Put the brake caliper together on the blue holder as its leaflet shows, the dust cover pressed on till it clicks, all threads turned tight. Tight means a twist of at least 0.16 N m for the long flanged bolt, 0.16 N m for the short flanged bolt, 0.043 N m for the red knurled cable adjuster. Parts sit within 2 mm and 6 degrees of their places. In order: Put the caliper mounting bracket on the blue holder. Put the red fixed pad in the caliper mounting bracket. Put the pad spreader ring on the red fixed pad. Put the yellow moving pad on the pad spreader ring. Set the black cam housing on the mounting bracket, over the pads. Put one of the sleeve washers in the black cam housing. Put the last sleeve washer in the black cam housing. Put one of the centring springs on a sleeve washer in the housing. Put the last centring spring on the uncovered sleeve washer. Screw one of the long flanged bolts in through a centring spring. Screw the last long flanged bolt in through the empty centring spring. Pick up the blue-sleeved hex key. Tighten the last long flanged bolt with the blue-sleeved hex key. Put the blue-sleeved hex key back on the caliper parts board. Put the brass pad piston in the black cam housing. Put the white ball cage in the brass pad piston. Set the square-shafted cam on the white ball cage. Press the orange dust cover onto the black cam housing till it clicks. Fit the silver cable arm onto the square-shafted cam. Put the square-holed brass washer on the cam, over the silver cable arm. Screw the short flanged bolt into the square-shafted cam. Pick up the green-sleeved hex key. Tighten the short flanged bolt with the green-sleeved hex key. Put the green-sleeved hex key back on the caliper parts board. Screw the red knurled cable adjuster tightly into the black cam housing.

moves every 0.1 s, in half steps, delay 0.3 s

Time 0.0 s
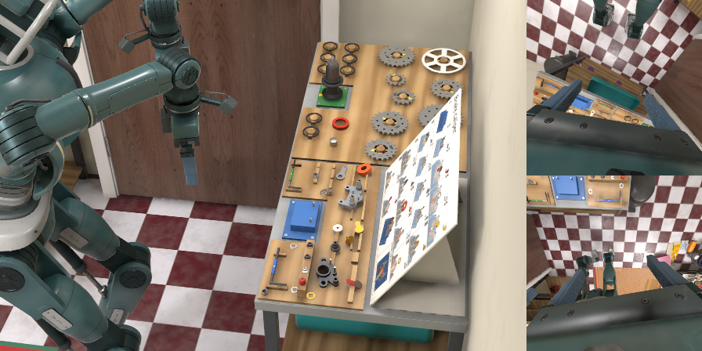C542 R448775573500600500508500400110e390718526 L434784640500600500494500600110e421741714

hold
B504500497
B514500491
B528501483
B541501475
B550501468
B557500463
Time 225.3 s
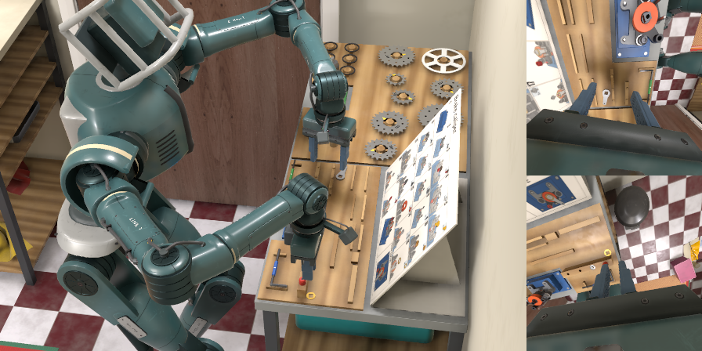C542 R504831550501600500476500403017e443778504 L518834635498600499415499552062e499780708

L519504527500590500500
L519510527500590500500
L519530527500588498500
L519548525500580498500
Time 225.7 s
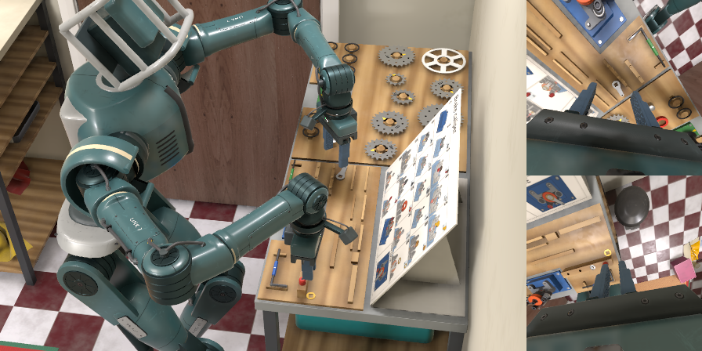C542 R504831550501600500476500403017e443779504 L523835641499600499467500594062e497782712

L511560516500552500500
L503560506500520500500
L500536500500504500500
L500510500
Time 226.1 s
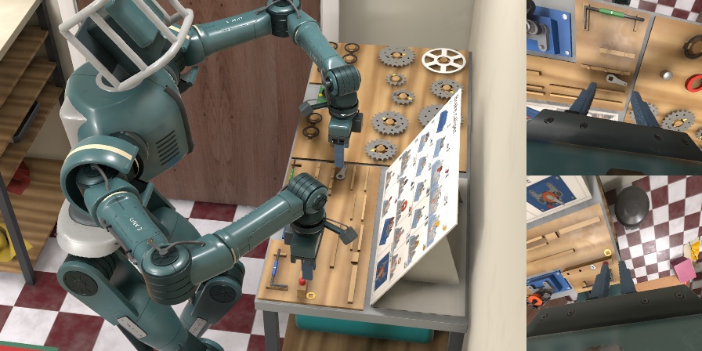C542 R504831550501600500476500403017e443779504 L527841646500600500531500595062e496786715

L500500500
hold
L500502500
L500512498e500498500
L500524498500500498500
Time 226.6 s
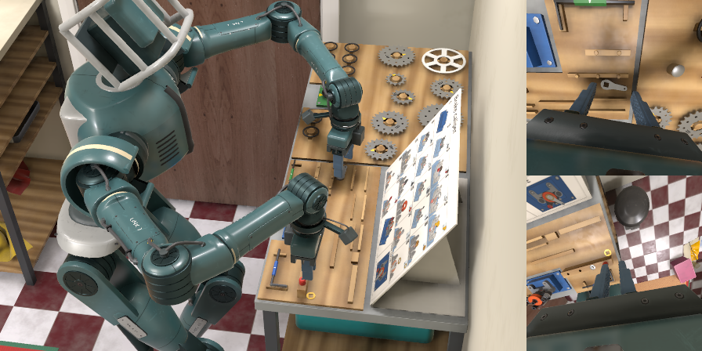C542 R504831550501600500476500403017e443779504 L528849647499600500540501592062e496789715

L502524500
L500518500
L500510500
L500504500500500500480
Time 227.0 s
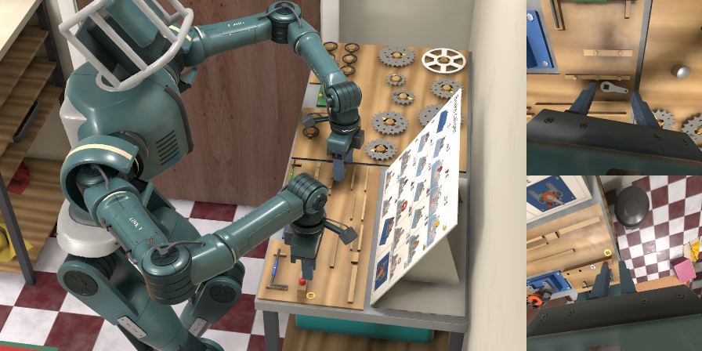C542 R504831550501600500476500403017e443778504 L528852647500600500540500592062e496790715

L500502500
hold
hold
hold
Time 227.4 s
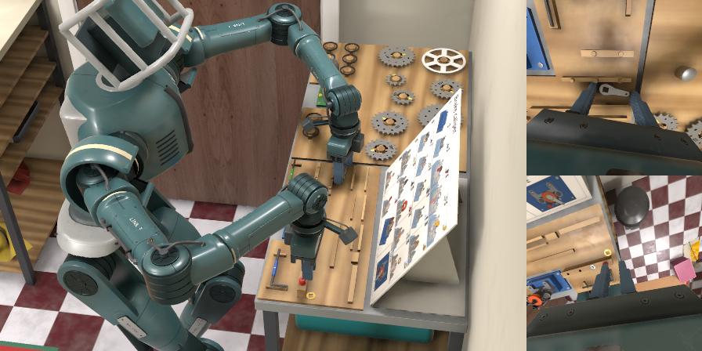C542 R504831550501600500476500403017e443779504 L528854647500600499540500592056e496791715

hold
L500500500
L500496500
L500486500
L500464500
L500442498500498500500
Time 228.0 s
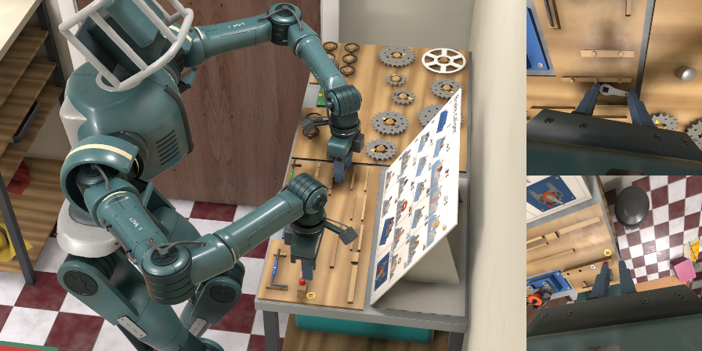C542 R504831550501600500476500403017e443779504 L528854647500600499540501592050e496791715

L492424489500484502500
L484420478502466502500
L473442464503442504500
L464472456503424504500
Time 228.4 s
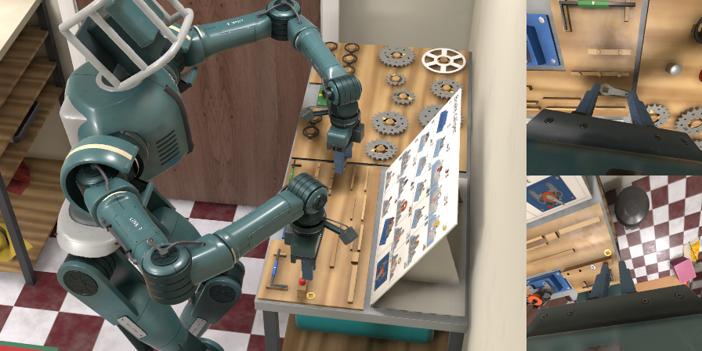C542 R504831550501600500476500403017e443779504 L527845647500600499538501593050e496788715

L461492450505418503500e513482459
L460498448505418503500
L460498448505416503500
L459498450504416501500
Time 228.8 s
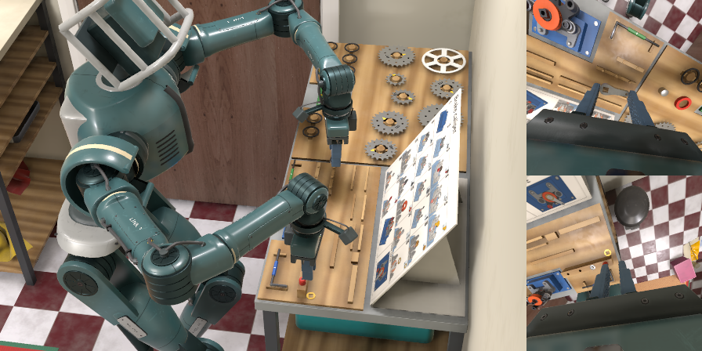C542 R504831550501600500476500403017e443779504 L521834638498600501492499600050e498782710

L461498450506416501500
L461498450506416501500
L461498450508416501500
L461498450508416501500
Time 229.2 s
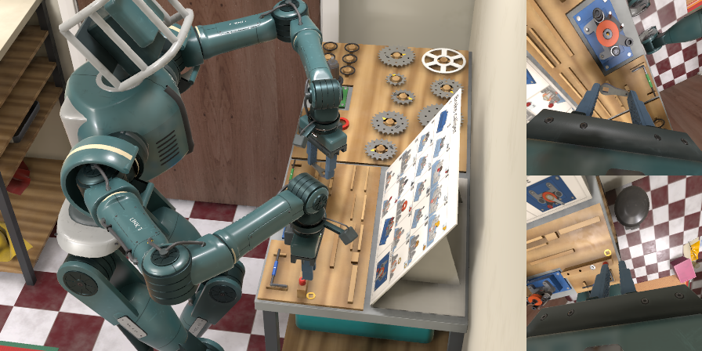C542 R504831550501600500476500403017e443779504 L512834627495600503434494575050e500780701

L461498450508416501500
L461500452508420501500e500484453
L469512463506438499500
L481522475506458499500
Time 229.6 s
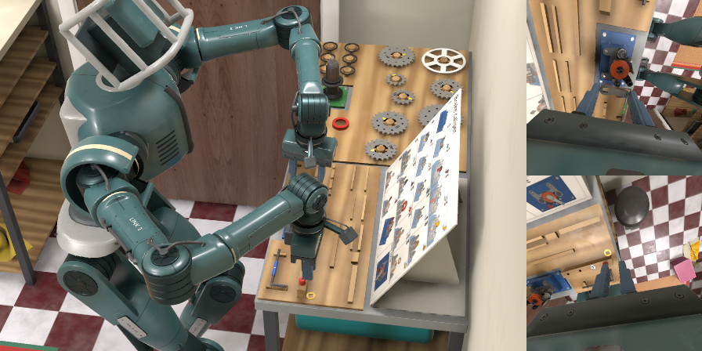C542 R504831550501600500476500403017e443779504 L503833616492600505402491520050e502778690

L490516488502478500500
L497506496
hold
hold
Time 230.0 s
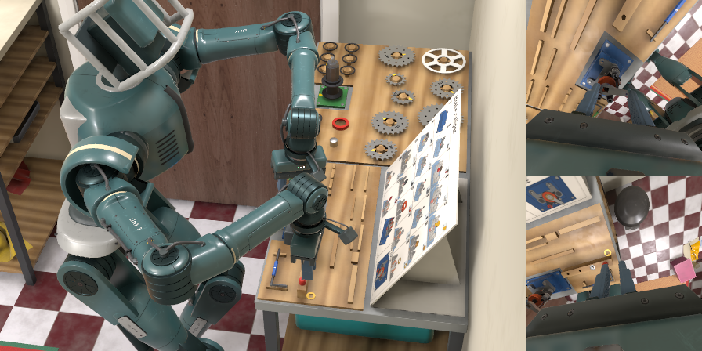C542 R504831550501600500476500403017e443779504 L497836609490599506403491478050e502776681

L501500504502500502500
L499502508502498502500
L499504506
L500504502
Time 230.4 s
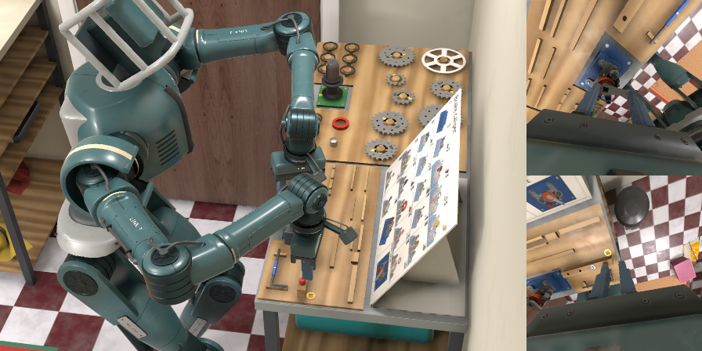C542 R504831550501600500476500403017e443779504 L497837609490599506403491477050e502777681

L500504500
L500504500
L498502500
L496502503
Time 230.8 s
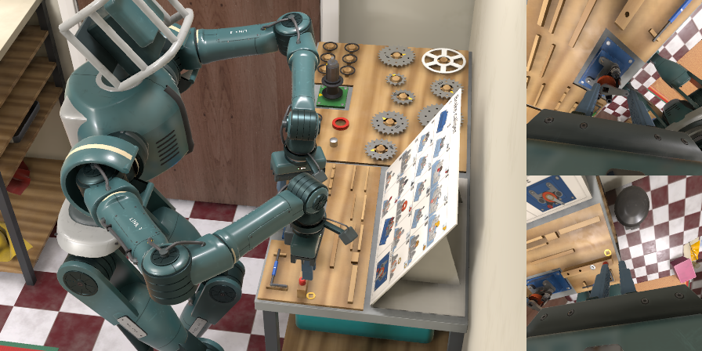C542 R504831550501600500476500403017e443779504 L497837610489599506403491476050e502777682

L496502503500500502500
L496502503
L498502502499500496500
L498502500497498492500
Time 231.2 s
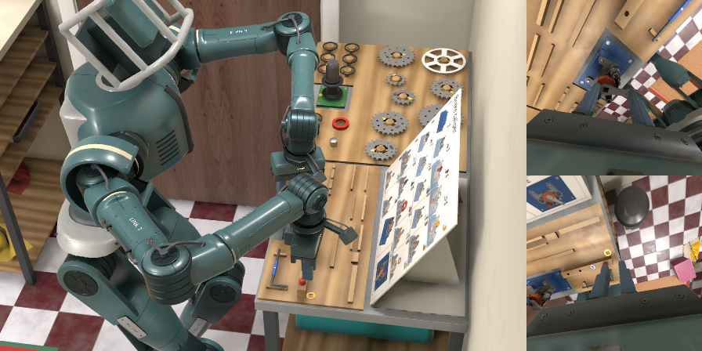C542 R504831550501600500476500403017e443779504 L497838610489599506403491476050e502777682

L500502500494498491500
L500502500494498491500
L502504500494500491500
L502506498495500493500
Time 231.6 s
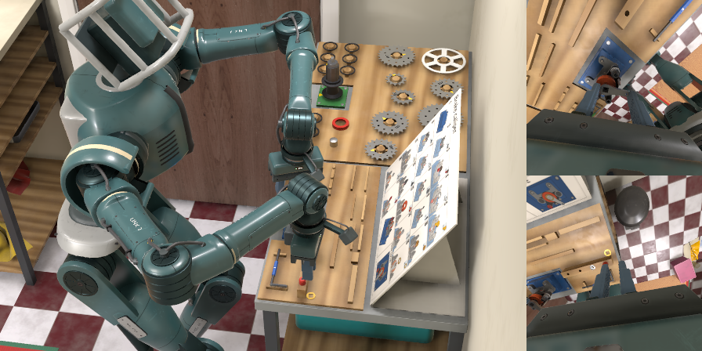C542 R504831550501600500476500403017e443779504 L496838610493600505403494476050e502777683

L500506500
L500506500
hold
hold
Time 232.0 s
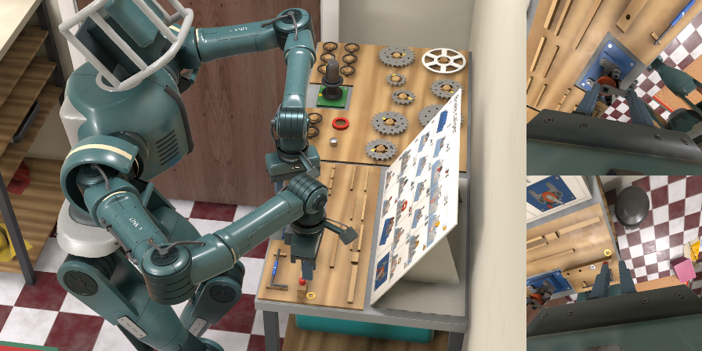C542 R504831550501600500476500403017e443779504 L496839610499600500403499476050e502776685

R503522508500524500512e507502503 L500500500500500500511
R507544515500546500500e514504508
R507550517500546500500 L500496500
R506544513500538500500 L500486502500502500500
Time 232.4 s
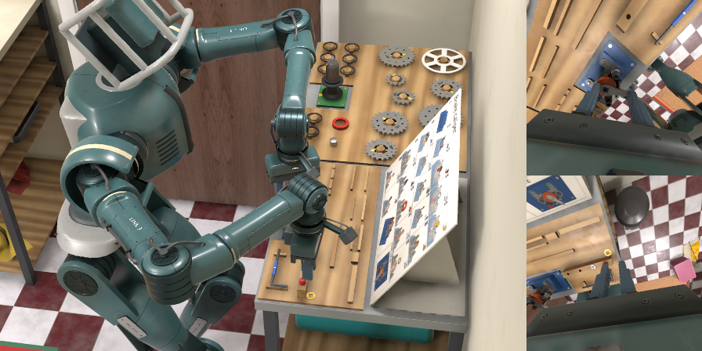C542 R504831550501600500474500403017e443779504 L497839610499600500403499476050e502777685

R503526506500520500500 L502468514500514500500
R500508502500506500500 L505460530500530500500
L508470557498554500500
R500500500 L510488581498576500500
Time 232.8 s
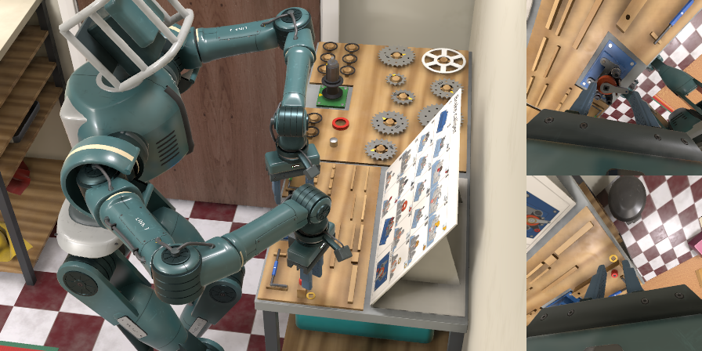C542 R505842553500600500445500416029e446781506 L497837611499600500403499478061e502776685

L512498591500586500500
R500500500 L512500589500588500500
L512498589500590500500e471506590
L514498591500590500500
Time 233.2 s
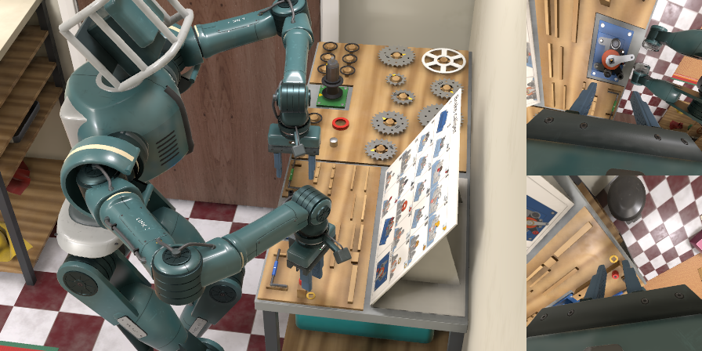C542 R505842553500600500444500417029e447781506 L499832625499600500403499523061e500775698

L514498591500588500500
L512498591500588500500
L512498591500588500500
L511498587500586500500
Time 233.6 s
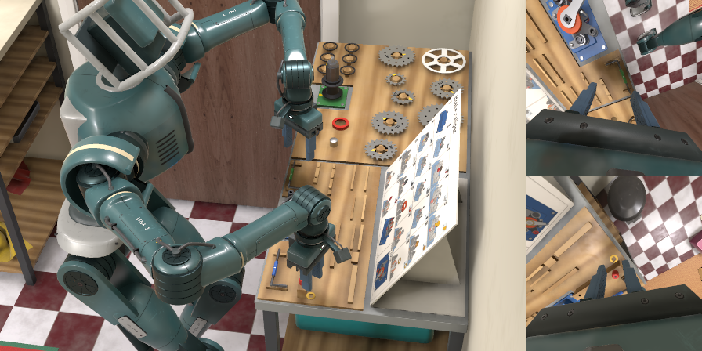C542 R505842553500600500445500417029e447781506 L502832645500600499439500579061e494777718

L509498574502574500500
L508500555502556500500e464502539
L505500530500532500500e479496520
L502500510
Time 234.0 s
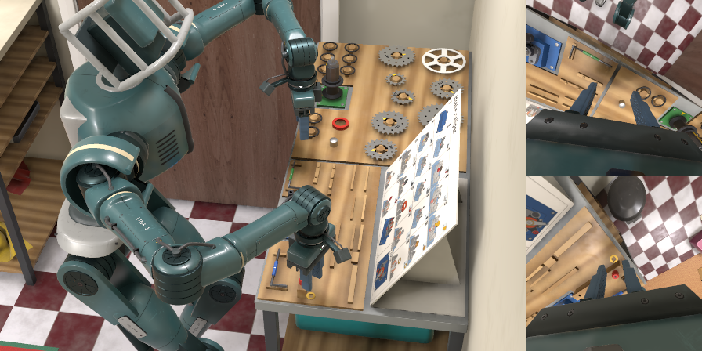C542 R505842554500600500445500417029e447781506 L504831664500600499499501600061e483781735

hold
hold
R500522500
R502544500500502498500
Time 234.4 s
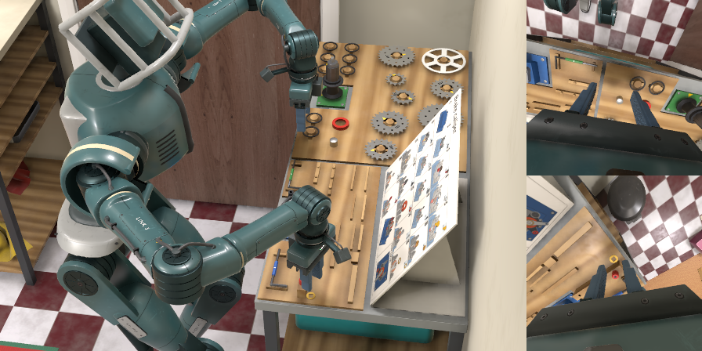C542 R505842553500600500445500417029e447781506 L505831670500600499520501598061e478781740

R502552502
R502546502
R500532500
R500518500
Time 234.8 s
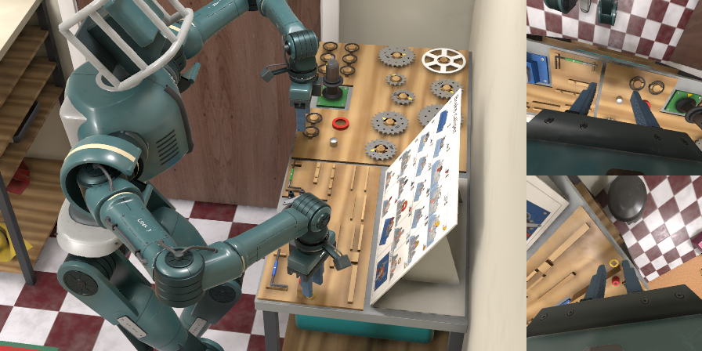C542 R505848553501600500444500417029e447783506 L505831670500600499519501598061e478781740

R500508500
R500504500500500500486
hold
hold
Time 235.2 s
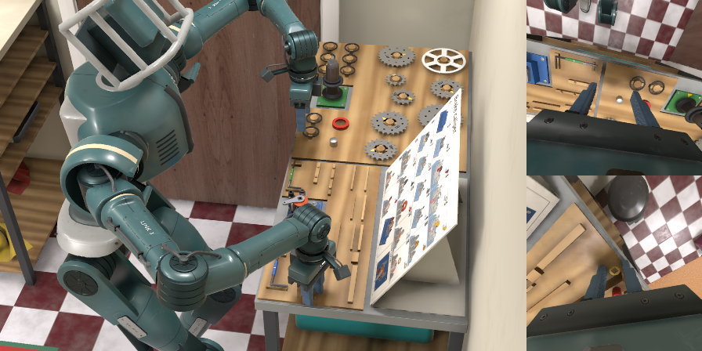C542 R506854554501600500444501417029e448786506 L505831670500600499519501598061e478781740

hold
hold
hold
hold
R502500500
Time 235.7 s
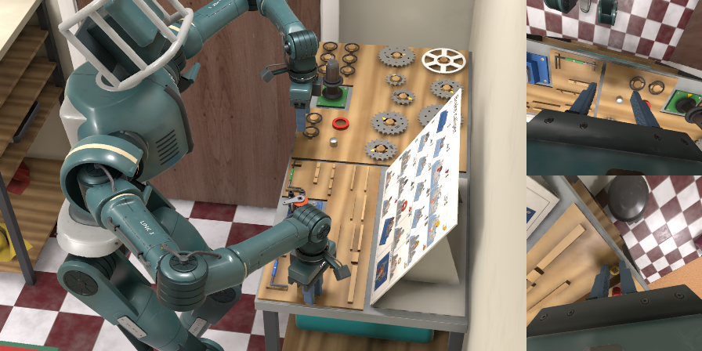C542 R506854554501600500444501417018e448786506 L505831670500600499519501598061e478781740

R502498500
R504496499
R504490499
R502468500
R502442502
R500422512500498500500
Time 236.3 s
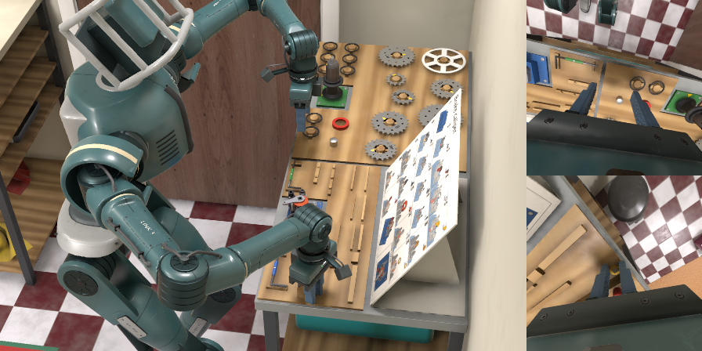C542 R506853554501600500444501417018e448786506 L505831670500600499519501598061e478781740

R499418529500496502500
R497442563501490506500
R493472597503484508500e555480545
R492490613504480509500e563484556
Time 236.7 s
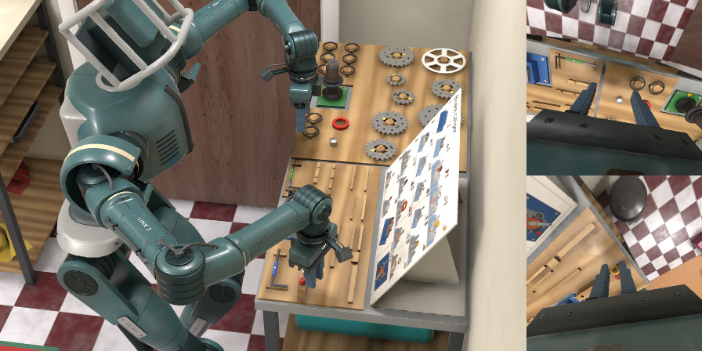C542 R506840555501600500445501417018e448782506 L505831670500600499519501598061e478781740

R492496617504480509500
R492498617504480509500
R490498617505480507500
R490496617505482507500
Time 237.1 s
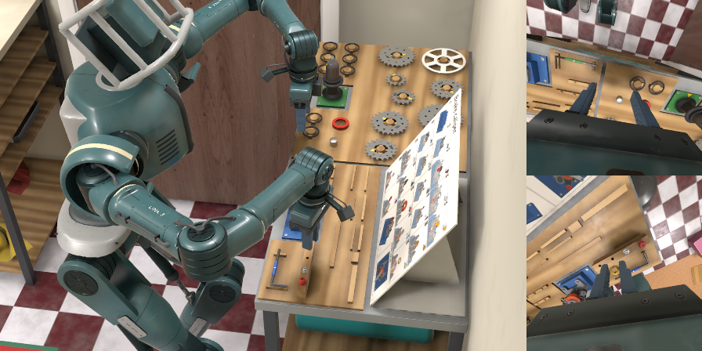C542 R505834576495600501456499410018e458777515 L505831670500600499519501598061e478781740

R491500609505482507500
R494514580505486505500
R496528545503492504500e519512537
R499522518e507504515
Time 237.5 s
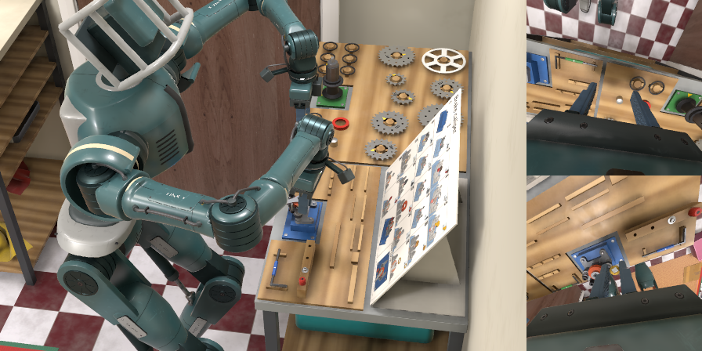C542 R502833602488599503469499405018e471777532 L505831670500600499519501598061e478781740

hold
hold
hold
R502500500500494502500
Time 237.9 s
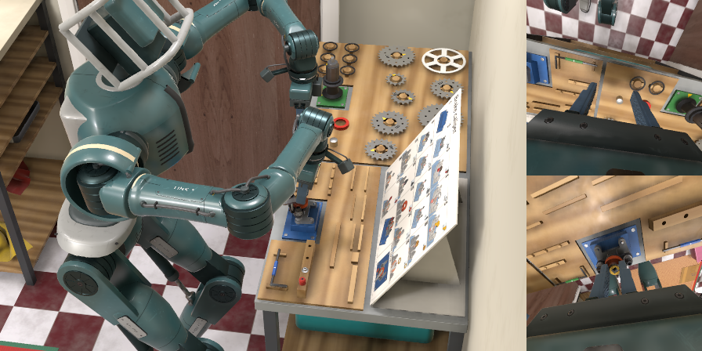C542 R501837611486599504474500403018e476779541 L505831670500600499519501598061e478781740

R504502499500488502500
R504504499
R502504500
R500504500
hold
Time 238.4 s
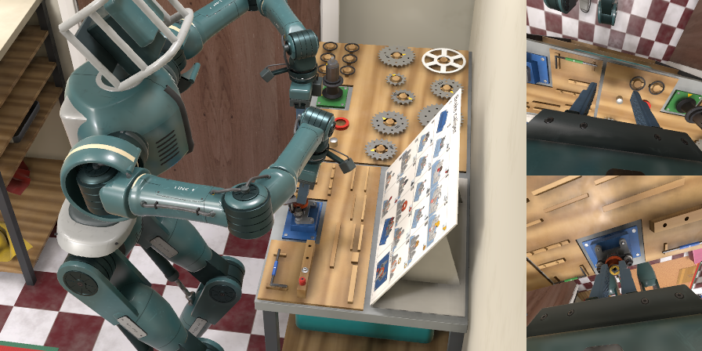C542 R502837611485599503479500402018e477780542 L505831670500600499519501598061e478781740

R498502500
R496502501
R494502501500498500500
R494502503500498498500
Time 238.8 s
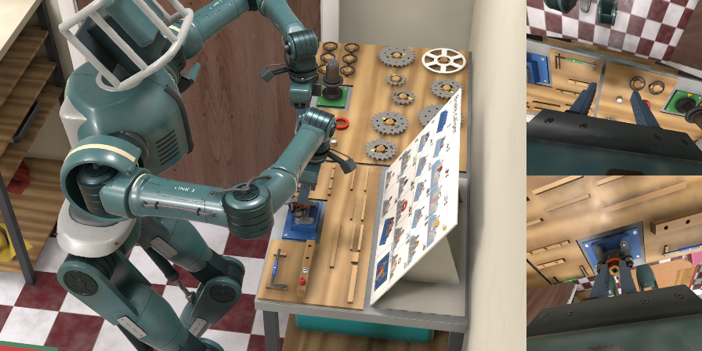C542 R502838611485599503479500402018e477780542 L505831670500600499519501598061e478781740

R498502502500500498500
hold
hold
R498502500499500494500
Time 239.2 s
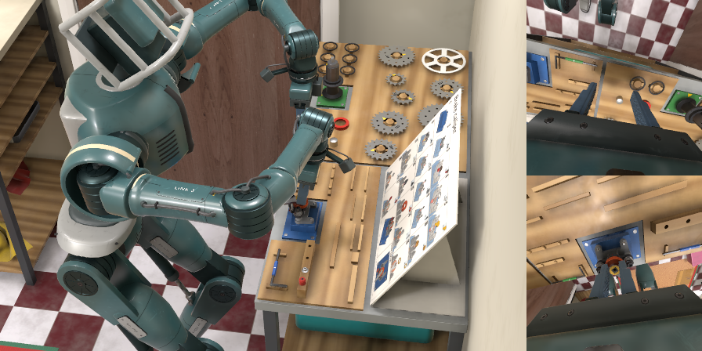C542 R502838611486599503480500402018e477780542 L505831670500600499519501598061e478781740

R498502500498500490506
hold
R498502500500500498500
hold
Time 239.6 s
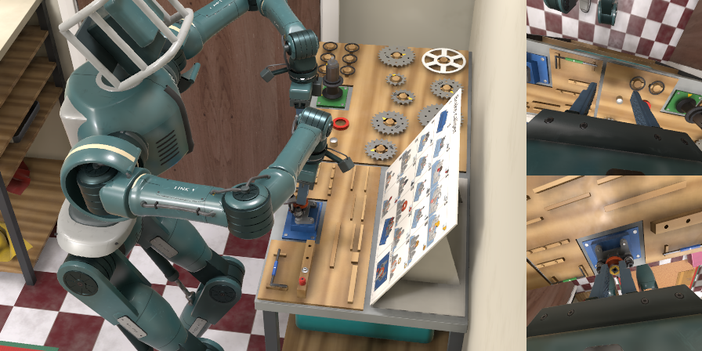C542 R502838611488599502480500402018e476779542 L505831670500600499519501598061e478781740

hold
hold
hold
R502496500
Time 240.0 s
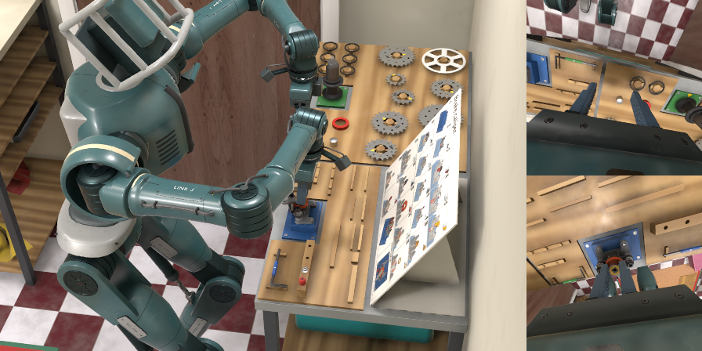C542 R502838611491600502480500402018e476779541 L505831670500600499519501598061e478781740

R504494499
hold
R500498500
hold
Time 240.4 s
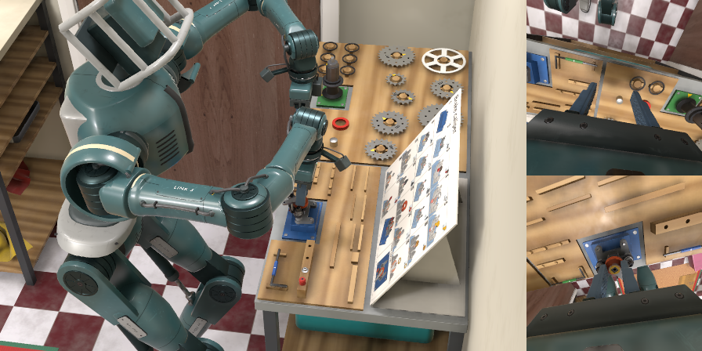C542 R501838611491600502480500402024e476779541 L505831670500600499519501598061e478781740

hold
R500494500
R501488496
R500478480500500498500
R501474457500500498494
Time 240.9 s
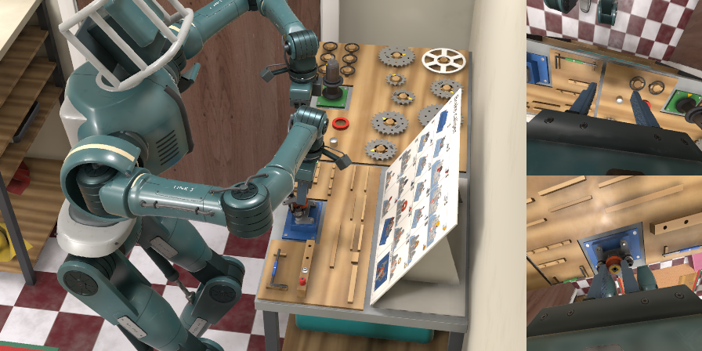C542 R502837611491600502480500402024e476778541 L505831670500600499519501598061e478781740

R501484425499498496500
R500498396499498494500
R498506387499498492500
R498508387499498492500
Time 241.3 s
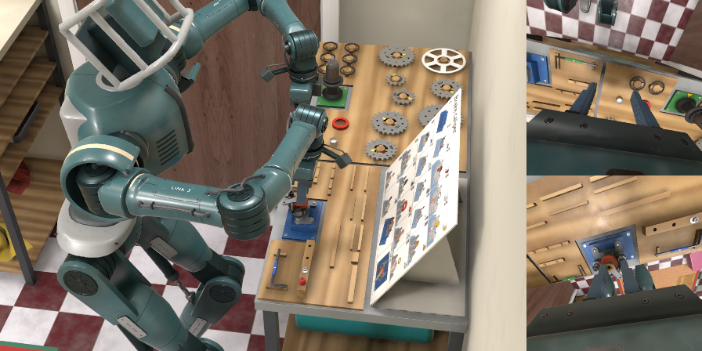C542 R502833607492600502480500402023e474776537 L505831670500600499519501598061e478781740

R499514389497498494500e434502428
R500520394497498494500
R500532429
R498542466
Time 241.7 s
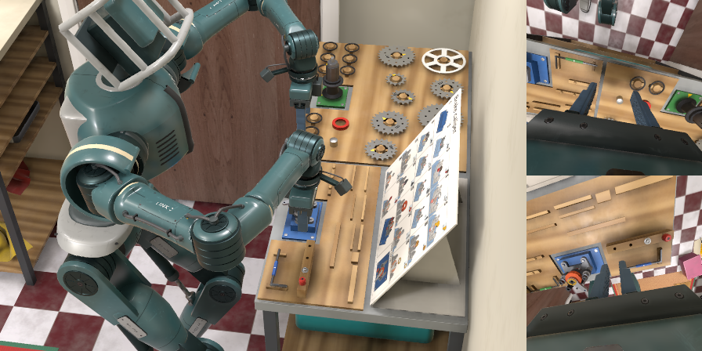C542 R502834583498600501482501402018e462778519 L505831670500600499519501598061e478781740

R500530490
hold
hold
hold
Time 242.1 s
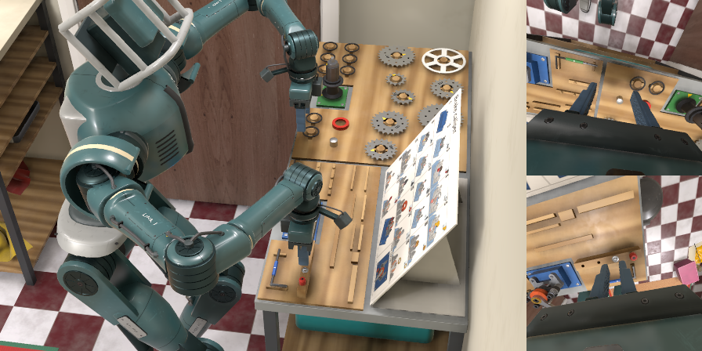C542 R502840567500600500483500402018e452781510 L505831670500600499519501598061e478781740

hold
R500514500500500498500
R498526500
R498524500
R500518500
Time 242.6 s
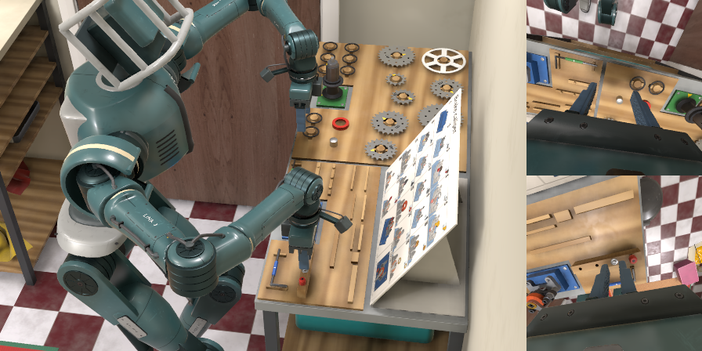C542 R502842567500600500483500402018e452781510 L505831670500600499519501598061e478781740

R500512500
R500504500500498500482
R500500500
R500500500500500500500
